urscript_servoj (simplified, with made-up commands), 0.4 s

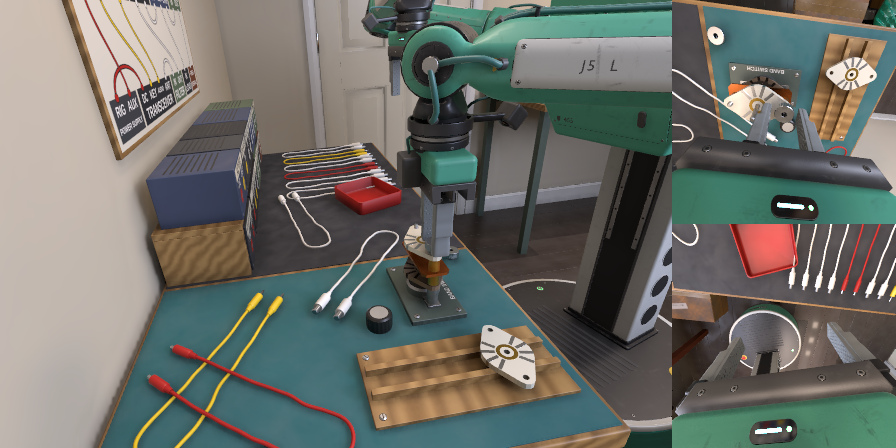R joints 109 56 -89 125 -72 97 -110, 445 -232 219, 0 0 -100, 0 -100 0, 110. L joints 92 29 -89 81 91 -92 -149, 676 151 112, 0 1 -100, 36 93 1, 33. Torso joints 500. Base. Camera 956 490 359, -35 -82 -46, -90 43 -7
right: servoj([1.8984, 0.9744, -1.5533, 2.1773, -1.2549, 1.6997, -1.9155])
right: rq_move(0)
left: servoj([1.6045, 0.5116, -1.5570, 1.4184, 1.5876, -1.6125, -2.5988])
left: rq_move(177)
set_torso([0.500])
set_base([0.000, 0.000, 0.0000])

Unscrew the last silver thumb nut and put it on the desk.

right: servoj([1.8990, 0.9743, -1.5527, 2.1769, -1.2537, 1.7006, -1.9156])
left: servoj([1.6039, 0.5098, -1.5548, 1.4139, 1.5920, -1.6173, -2.3049])
left: rq_move(221)
set_base([0.000, 0.000, 0.0001])
